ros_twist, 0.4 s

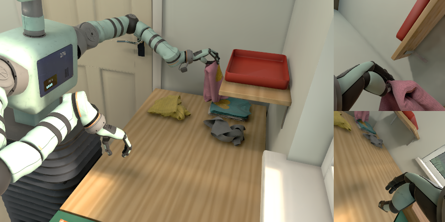R 380 -127 152, 0 0 -100, 94 35 0, 30, tips 13 18 104, 18 61 105, 3 61 105. L 586 493 250, 76 29 -58, -54 -21 -82, 0, tips 8 -38 102, 18 -44 105, 1 -48 106. Base. Camera 722 -738 723, -24 82 -52, 95 30 2

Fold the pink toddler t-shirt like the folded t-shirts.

right_twist: {linear: {x: 0.000, y: 0.000, z: 0.000}, angular: {x: 0.00, y: 0.00, z: 0.00}}
right_gripper: {position: 0.030}
right_thumb: {thumb_x: 0.000, thumb_y: 0.000, thumb_z: 0.000}
right_index: {index_x: 0.000, index_y: 0.000, index_z: 0.000}
right_middle: {middle_x: 0.000, middle_y: 0.000, middle_z: 0.000}
left_twist: {linear: {x: 0.026, y: 0.029, z: -0.010}, angular: {x: 0.03, y: -0.09, z: 0.15}}
left_gripper: {position: 0.000}
left_thumb: {thumb_x: 0.000, thumb_y: 0.000, thumb_z: 0.000}
left_index: {index_x: 0.000, index_y: 0.000, index_z: 0.000}
left_middle: {middle_x: 0.000, middle_y: 0.000, middle_z: 0.000}
cmd_vel: {linear: {x: 0.000, y: 0.000}, angular: {z: 0.000}}
